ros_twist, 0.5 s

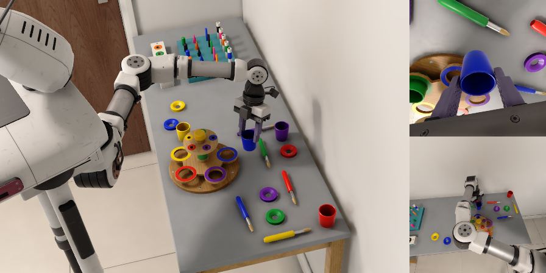R 758 52 117, -24 -8 -97, 25 -97 2, 48. Base. Camera -9 -1046 1334, 36 65 -67, 83 -55 -10

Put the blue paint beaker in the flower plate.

twist: {linear: {x: -0.114, y: 0.071, z: -0.027}, angular: {x: 0.00, y: 0.01, z: -0.63}}
gripper: {position: 0.040}
cmd_vel: {linear: {x: 0.000, y: 0.000}, angular: {z: 0.000}}
